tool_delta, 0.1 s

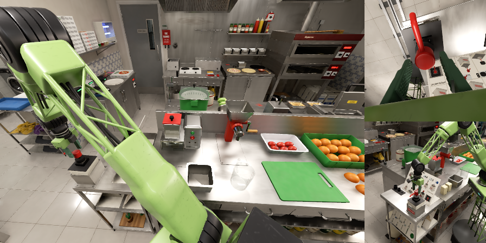R -621 622 532, 0 100 0, 6 0 100, 56. Camera 871, 0 60 80, 100 0 0

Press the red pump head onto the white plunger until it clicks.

R500500460
